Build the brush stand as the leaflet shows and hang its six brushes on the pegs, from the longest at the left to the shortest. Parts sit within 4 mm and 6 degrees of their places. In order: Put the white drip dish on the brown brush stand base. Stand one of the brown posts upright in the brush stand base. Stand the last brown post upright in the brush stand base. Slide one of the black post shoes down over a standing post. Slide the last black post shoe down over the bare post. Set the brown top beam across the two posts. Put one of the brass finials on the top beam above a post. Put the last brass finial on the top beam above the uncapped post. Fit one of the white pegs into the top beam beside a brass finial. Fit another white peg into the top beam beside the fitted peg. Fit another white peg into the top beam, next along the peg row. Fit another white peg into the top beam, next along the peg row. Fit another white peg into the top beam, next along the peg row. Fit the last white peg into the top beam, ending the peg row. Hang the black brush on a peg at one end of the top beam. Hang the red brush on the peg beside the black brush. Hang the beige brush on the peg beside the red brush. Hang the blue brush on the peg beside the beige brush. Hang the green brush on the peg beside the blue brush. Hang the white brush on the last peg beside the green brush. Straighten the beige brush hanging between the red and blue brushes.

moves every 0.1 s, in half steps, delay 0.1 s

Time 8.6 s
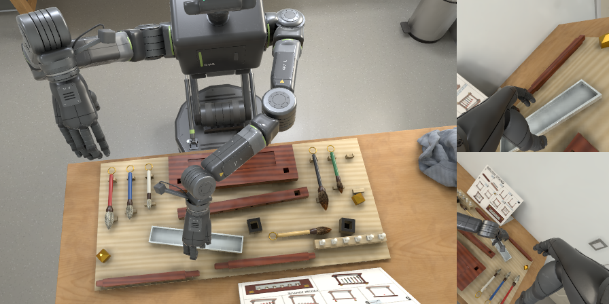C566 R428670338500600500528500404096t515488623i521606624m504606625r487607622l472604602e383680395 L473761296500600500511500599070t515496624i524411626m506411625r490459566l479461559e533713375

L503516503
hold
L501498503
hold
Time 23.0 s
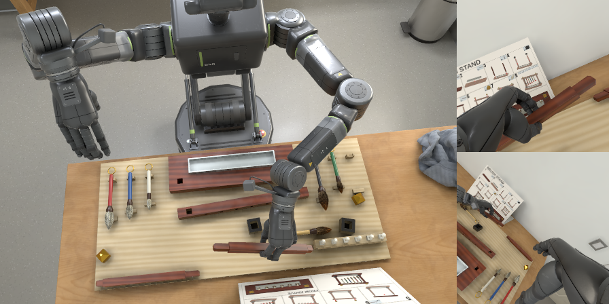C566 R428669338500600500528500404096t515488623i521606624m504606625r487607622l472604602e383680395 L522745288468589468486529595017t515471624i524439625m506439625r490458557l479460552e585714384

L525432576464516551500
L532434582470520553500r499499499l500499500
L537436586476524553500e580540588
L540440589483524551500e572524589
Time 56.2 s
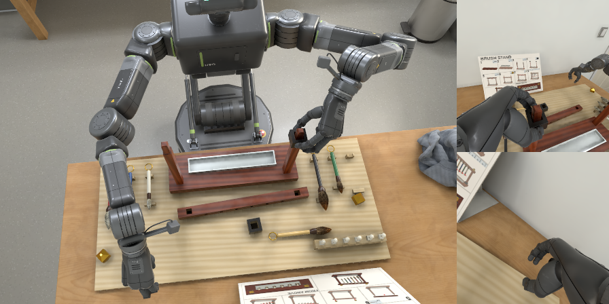C566 R446748269500600500510500400034t515522625i524571625m507571625r490540565l479539559e416718364 L544705349438578491489503599034t516480624i524430625m506430625r490457557l479461553e621710424

L499584504501500498500
L499590502
L497594501
L497594501503500499500
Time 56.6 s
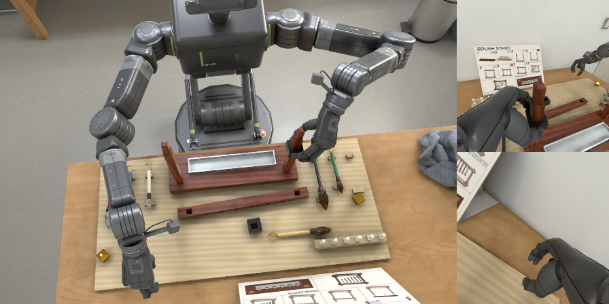C566 R446748269500600500510500400034t515522625i524571625m507571625r490540565l479539559e416718364 L544722349438578491489503599034t516480624i524430625m506430625r490457557l479461553e623715429

L497592503
L499594502
L499592502
L499590502501500498500e501520509
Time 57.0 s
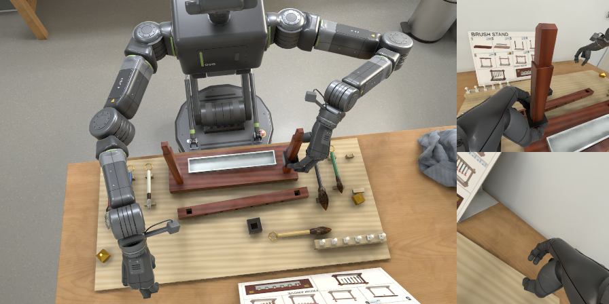C566 R446748269500600500510500400034t515522625i524571625m507571625r490540565l479539559e416718364 L544741349439579492489502599034t516480624i524430625m506430625r490457557l479461553e625721433

L499576502e502514507
L497562501
L497544501
L497526501
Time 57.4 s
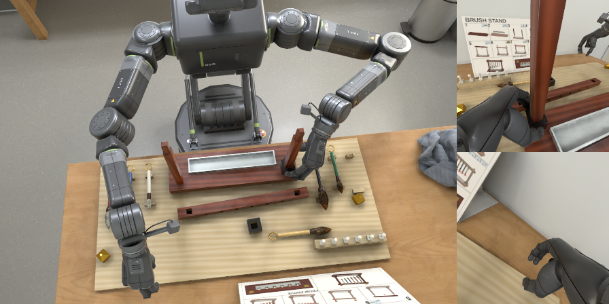C566 R446748269500600500510500400034t515522625i524571625m507571625r490540565l479539559e416718364 L544755349439579492489501599034t516480624i524430625m506430625r490457557l479461553e625724434

L499514502
L499506502
L499502502
hold
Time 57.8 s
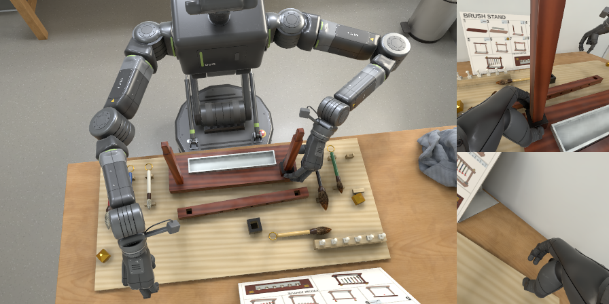C566 R446748269500600500510500400034t515522625i524571625m507571625r490540565l479539559e416718364 L544759349439579492489502599034t516479624i524430625m506430625r490457557l479461553e625725435

hold
R481488506 L497500501t501488498i499506499m500505499l500501501
R461476510 Lt499500500i500501500m500501500l500500501
R427458518 Lt500501500i500499500m500499500l500499500
R404450523 Lt500501500i500498500m500498500l500499500
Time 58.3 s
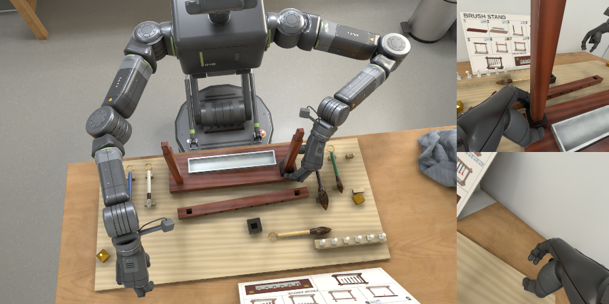C566 R441745270500600500510500400034t515522625i524571625m507571625r490540565l479539559e414718365 L544759349439579492489502599037t516481625i524429626m507430625r490457557l478461554e625725435

R388446526 L499498502t500501500i500498500m500498500
R390448527 L501494503t500502500i500497500m500497500
R410458523 L504490501t499507500i500492500m500492500r500502503l501500502
R435470516e474482515 L506488502t499505500r500501504l501501503
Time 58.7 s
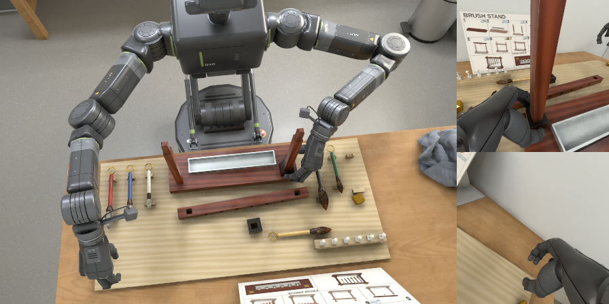C566 R421736274500600500510500400034t515522625i524571625m507571625r490540565l479539559e402715369 L544758349440579492489501599041t516483625i524426626m507426625r490457556l478460553e625725435

R465484510 L514482503t499503500r500502506l501502503
L520474504r500501503l501501503
L523468506r500500502
L524464504r500500502
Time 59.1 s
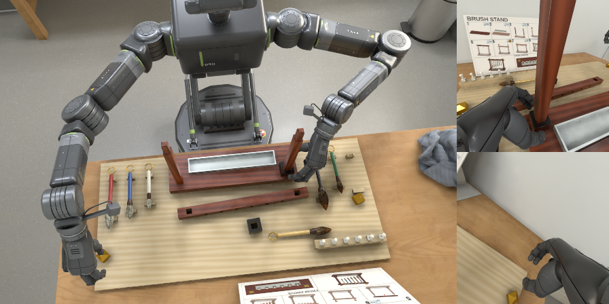C566 R415733276500600500510500400034t515522625i524571625m507571625r490540565l479539559e398713371 L547755349440579492489501599052t515487625i524420626m507420625r490459562l479462557e626724437

L528460505l500499501
L530458506r500500502
R501496503 L525462506r500500502l500499501
L520470504l500500501
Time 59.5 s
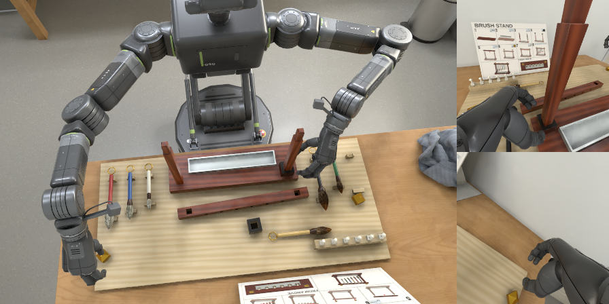C566 R415733276500600500510500400034t515522625i524571625m507571625r490540565l479539559e398713371 L553748350440579492489501599052t515487625i524420626m507420625r490459564l478461558e627722440

L512482502
L506490502r500501501
hold
hold
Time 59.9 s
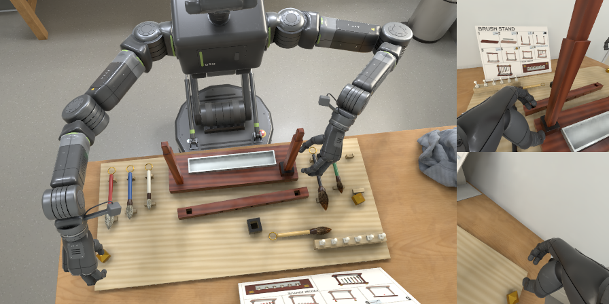C566 R415733276500600500510500400034t515522625i524571625m507571625r490540565l479539559e398713371 L555745350440579492489501599052t515487625i524420626m507420625r490460566l478461559e627721442

hold
B498504500
B492515500
B485528500
L508498507 B481535500
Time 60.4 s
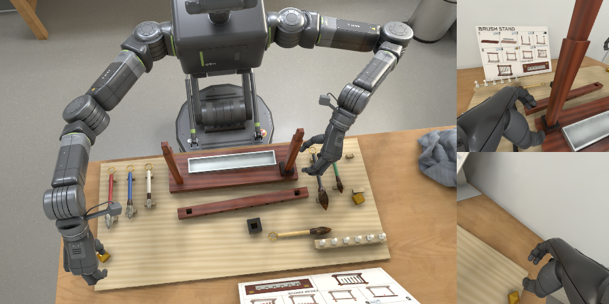C566 R416734276500600500510500400034t515522625i524571625m507571625r490540565l479539559e400713373 L556745351440580492489501599052t515487625i524420626m507420625r490460566l478461559e629721443

B483532500
L500500500502500501500 B490520500
L489500494
hold
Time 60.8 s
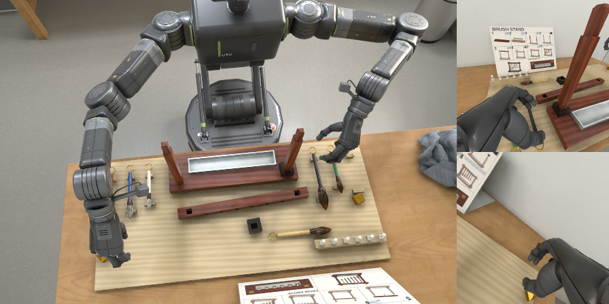C566 R430731286499600499510499400034t515522625i524571625m507571625r490540565l479539559e412712381 L570745361439579492489502599052t515487625i524420626m507420625r490460566l478461559e641721451

hold
hold
hold
hold
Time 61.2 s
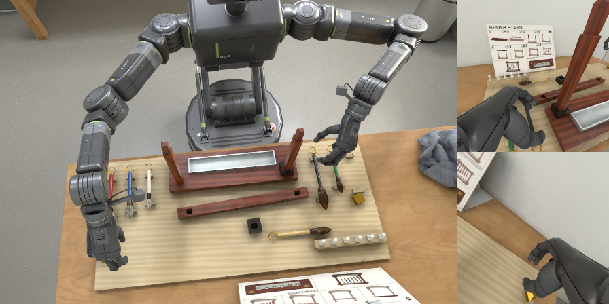C566 R428734284500600500510500400034t515522625i524571625m507571625r490540565l479539559e412713380 L567745359440579493489500599052t515487625i524420626m507420625r490460566l478461559e640721450

hold
hold
hold
hold
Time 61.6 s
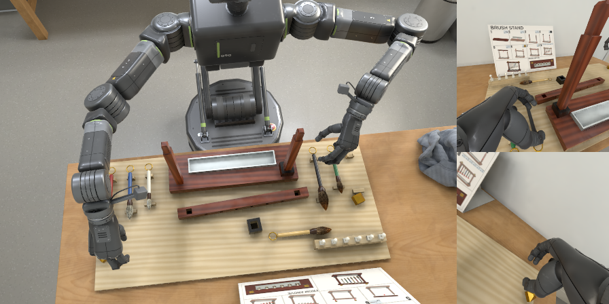C566 R429733285500600500510500400034t515522625i524571625m507571625r490540565l479539559e412713380 L568745359439579493489500599052t515487625i524420626m507420625r490460566l478461559e641721451

L500496500m500499500
L500488487504496499500t500504500i500496500m500496500
L500478468509490497500
L497464444517480493500t500503500
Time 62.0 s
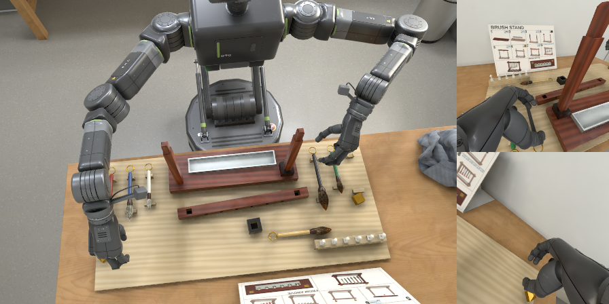C566 R429733285500600500510500400034t515522625i524571625m507571625r490540565l479539559e412713380 L568744358440579493488499599056t515489625i524418626m507418625r490460566l478461559e640721449

L492450428525472489500
L480438420530464487500
L470432420531458483500
L456430424530454480500e408426364
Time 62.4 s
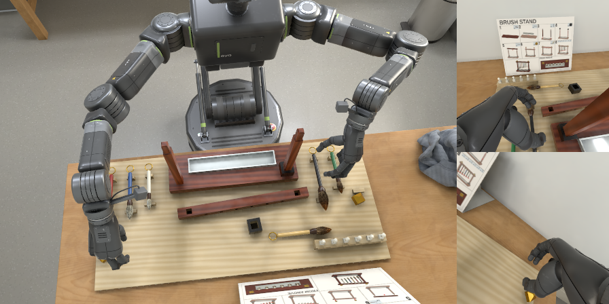C566 R429733284500600500510500400034t515522625i524571625m507571625r490540565l479539559e412713380 L567735344446584496468484593059t515490625i524416626m507416625r490460566l478461559e634718430

L446430429527450477500e390410375
L435434436521448473500
L429440442518446472500
L421450446509444472500
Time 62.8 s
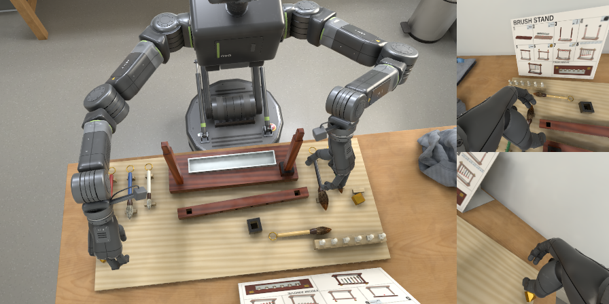C566 R429733285500600500510500400034t515522625i524571625m507571625r490540565l479539559e412712380 L556723330460592496437476574059t515490625i524416626m507416625r490460566l478461559e615702407

L416460449501444471500
L410478455492442472500e338446448
L408494459485442476500e338458467
L413514465475444479500e351486474
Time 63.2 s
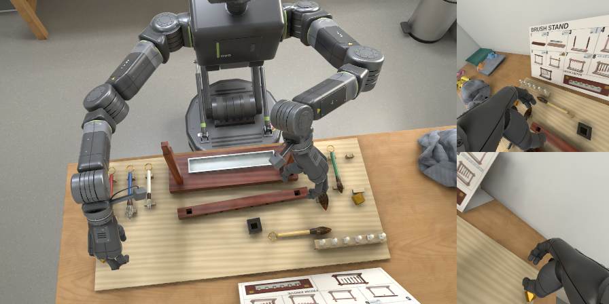C566 R428733284500600500510500400034t515522625i524571625m507571625r490540565l479539559e412712381 L541717320480597486411488545059t515490625i524416626m507416625r490460566l478461559e585690393

L418538468470446484500e361520475
L427562473466450489500e383544478
L436578477464454494500e398562479
L447596482465460499500e419572484
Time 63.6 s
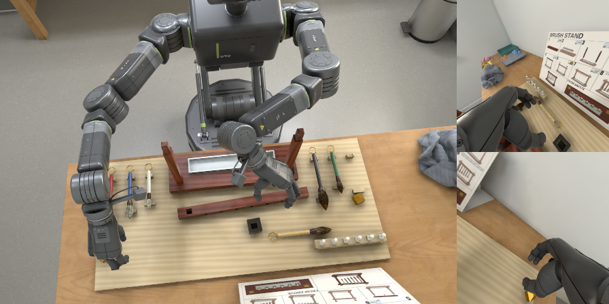C566 R428734284500600500510500400034t515522625i524571625m507571625r490540565l479539559e412713380 L525725312499593464401503512059t515490625i524416626m507416625r490460566l478461559e558690388

L456610485468466502500
L468614487472472503500
L477612488475478504500e456596492
L485590493480484502500e469584498
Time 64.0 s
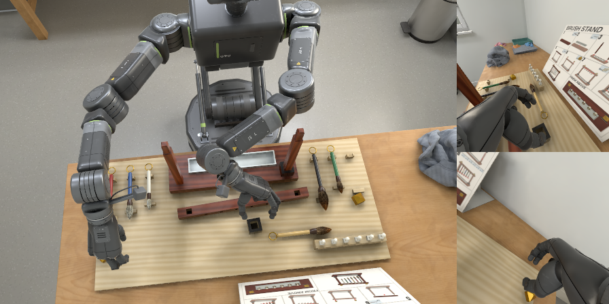C566 R428733285500600500510500400034t515522625i524571625m507571625r490540565l479539559e412713380 L518746308509584447401503488059t515490625i524416626m507416625r490460566l478461559e545705386

L492564497487490502500e477558501
L497530501
L501510503
hold
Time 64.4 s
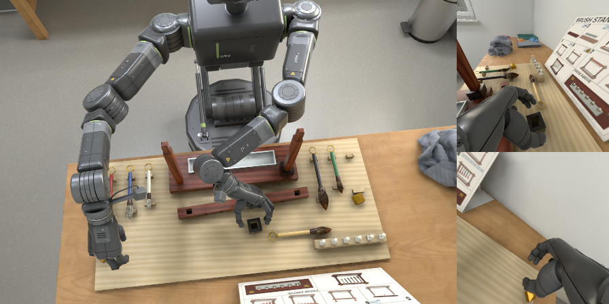C566 R428733285500600500510500400034t515522625i524571625m507571625r490540565l479539559e412712381 L516757307511580441402501482059t515490625i524416626m507416625r490460566l478461559e541716385

hold
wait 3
L505496504
hold
hold
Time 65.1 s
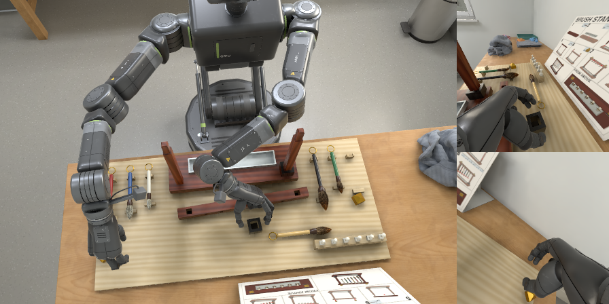C566 R428733285500600500510500400034t515522625i524571625m507571625r490540565l479539559e412712380 L516757307511580441402501482059t515490625i524416626m507416625r490460566l478461559e541716385

hold
L503518505499500502500t500497500i500502500m500503500
L504536506t500495500i500504500m500505500
L504542506t500495500m500505500
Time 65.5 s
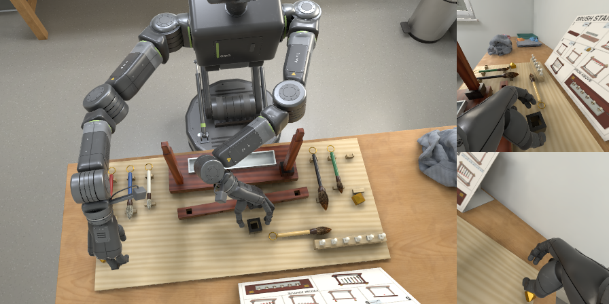C566 R428733285500600500510500400034t515522625i524571625m507571625r490540565l479539559e412712380 L516759307511580441402500482057t515489625i524417626m507417625r490460566l478461559e542717385

L503530503t500496500i500505500m500505500e493532502
L501516503t500496500i500505500m500505500e491526501
L501508504t500496500i500505500m500505500
Lt500496500i500506500m500505500
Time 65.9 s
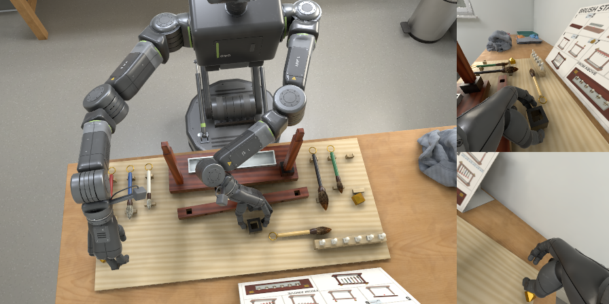C566 R428733285500600500510500400034t515522625i524571625m507571625r490540565l479539559e412712381 L516765307511580441402500482046t515484625i524423626m507424625r490460566l478461559e542722385

Lt500496500i500506500m500505500
Lt500496500i500506500m500505500
Lt500495500i500506500m500505500
Lt500496499i499503499m500502499
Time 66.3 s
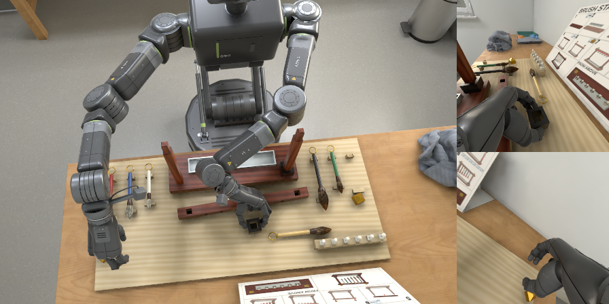C566 R428733285500600500510500400034t515522625i524571625m507571625r490540565l479539559e412712380 L516765307511580441402500482037t515481625i524429626m507429626r490460566l478461559e542722385

Lt501487497i499506498m499505498r500500498l500499499
Lt501479495i499509497m499508497r500500497l501499497
L501496503t502477495i499511498m499509497
L501490503t502478495i499512498m500510497r500500497
L499472504500504500500r500500497l500500498
L492448504501510498500t501485497i499509498m500508498l500500498
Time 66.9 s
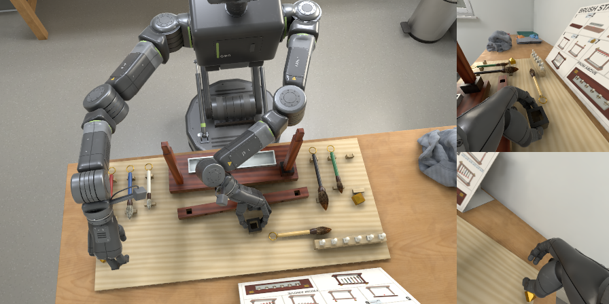C566 R428733284500600500510500400034t515522625i524571625m507571625r490540565l479539559e412713380 L516765307510580441402500482035t515479624i524429626m506429625r490460563l479460556e542722385

L482424509503522497500r500500497l500499498
L470406515508534494500l500499498
L463394523511546493500r500499497l500499498e527432501
L455386527513554494500e528428503
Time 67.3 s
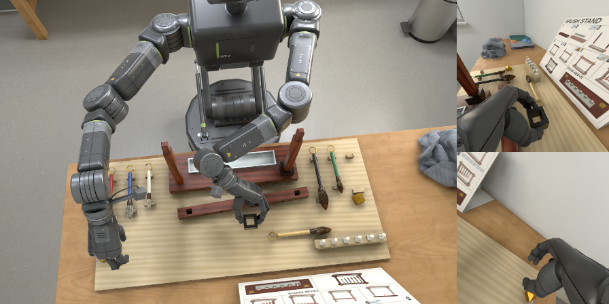C566 R428733285500600500510500400034t515522625i524571625m507571625r490540565l479539559e412712380 L513753308504582442400502495035t515480624i524430626m506430625r490460560l479460554e545715384

L453388533512556496500r500499498l500499498e529424508
L449390538512558496500e528416516
L448390542511558497500t502483497r500499499e523414520
L447392546510558501500t502484497r500499499e522416524
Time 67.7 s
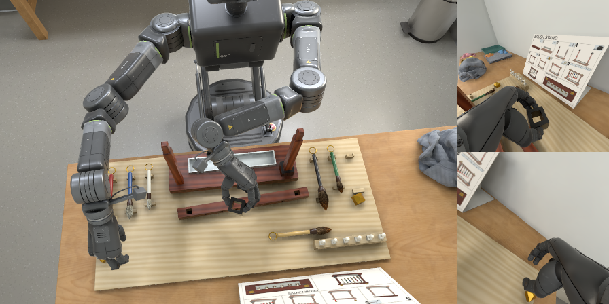C566 R428733285500600500510500400034t515522625i524571625m507571625r490540565l479539559e412712380 L503732314488586451405505532035t515480624i524430626m506430625r490459557l478459552e552700386

L444394549509558503500e519430525
L444398549509556505500t502483496r499499499e515430530
L439402549506556506500t501484497i499508498m500507498r499499499e511442529
L437404551505558510500t501483496i499509498e507442530
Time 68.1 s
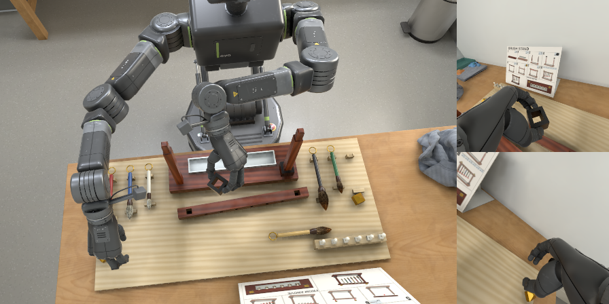C566 R428733285500600500510500400034t515522625i524571625m507571625r490540565l479539559e412712380 L491712324470589464425501566035t515480624i524430626m506430625r490458556l478458551e556685391

L434410552502558513500t502481496i499510498m500509497e510450528
L430416553497558514500t502478495i499511498e506450532
L425430549495558515500i498511497m499510496e501466523
L422448544492556516500e496480513
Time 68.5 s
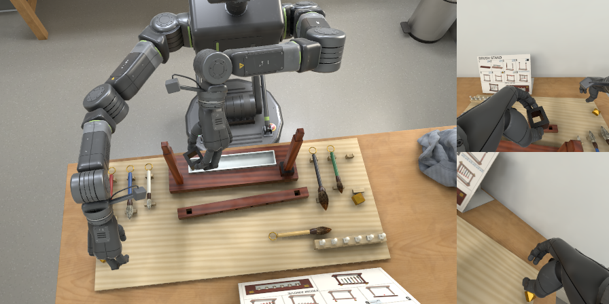C566 R428733285500600500510500400034t515522625i524571625m507571625r490540565l479539559e412712381 L477694334453586480455496589035t515480624i524430626m507430625r489457556l478458551e558674397

L429470531491546514500e492496504
L445490520492534512500e493506496
L465500511493520508500
L485502506496510505500t502480495m500508497
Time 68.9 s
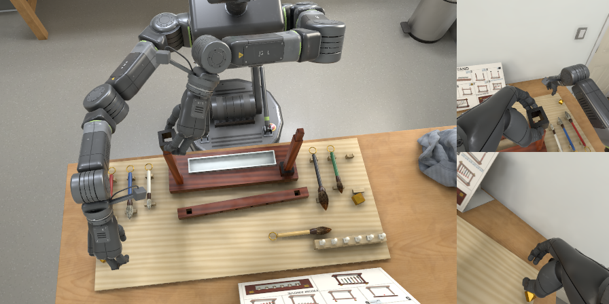C566 R428733285500600500510500400034t515522625i524571625m507571625r490540565l479539559e412712380 L462687341442581493485499599034t515480624i523430625m506430625r489457556l478458551e557671399

Lt501484496i500508498m500506498
hold
Lt501484497
hold
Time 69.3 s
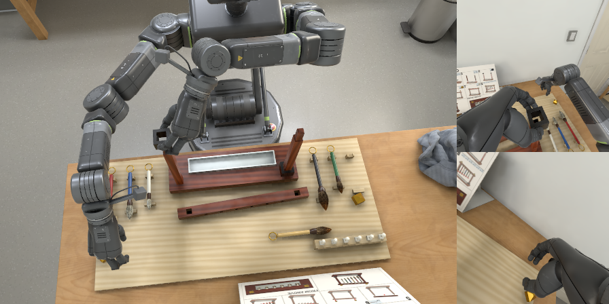C566 R428733285500600500510500400034t515522625i524571625m507571625r490540565l479539559e412713380 L460687341440580494490500599035t515480624i524430625m506430625r489457556l478458551e557672399

hold
hold
L502500501
hold
hold
